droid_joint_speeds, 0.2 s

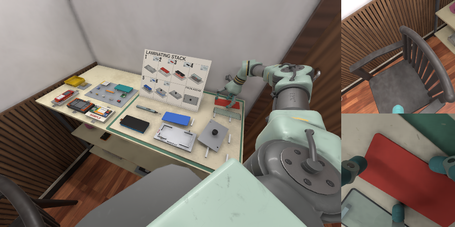R joints 88 74 -116 47 -80 78 -96, 422 -686 30, 16 14 -98, -76 -62 -21, 82, tips 0 -49 147, 42 25 147, -42 25 147. L joints 119 2 82 142 56 138 101, 353 488 336, 79 20 -58, 35 -92 16, 142, tips 0 82 147, 71 -41 147, -71 -41 147. Torso joints 384. Base. Head -33 47. Camera 92 -46 578, 57 -38 -73, -55 -83 0

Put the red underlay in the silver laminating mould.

[-0.01, -0.01, 0.00, -0.02, 0.01, 0.00, -0.01, 0.42, 0.000, 0.000, 0.000, 0.000, 0.000, 0.000, 0.000, 0.000, 0.000, 0.00, -0.01, 0.00, 0.00, 0.00, 0.00, 0.00, 0.00, 0.000, 0.000, 0.000, 0.000, 0.000, 0.000, 0.000, 0.000, 0.000, 0.000, 0.000, 0.000, 0.00, 0.00, 0.00]
